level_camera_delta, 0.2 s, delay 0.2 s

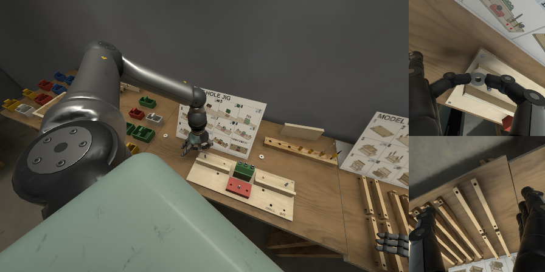R 631 613 -16, 0 100 0, -75 0 66, 126, tips 0 -75 145, 23 74 147, 0 74 147, -23 74 147. L -25 669 425, 1 100 0, 99 -1 11, 18, tips 0 20 129, 23 -85 142, 0 -15 130, -23 -86 142. Base. Head 42 53. Camera 735, 0 80 61, 100 0 0

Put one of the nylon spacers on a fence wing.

R500500500t500500500i500500500m500500500r500500500 L529488477500529500486t500497499i500500500m500506498r500498499 B500500500 E500500
